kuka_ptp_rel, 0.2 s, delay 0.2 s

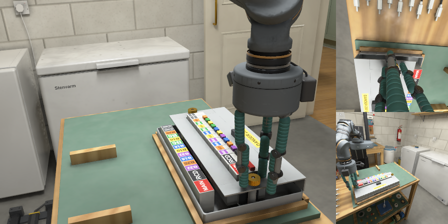R joints 11 6 67 52 -20 72 6, 693 -171 93, 0 0 -100, -67 -75 0, 37. Torso joints 873. Base. Camera 435 -584 428, 22 89 -40, 96 -26 -5

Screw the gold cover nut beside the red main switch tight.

GRIP(18.2)
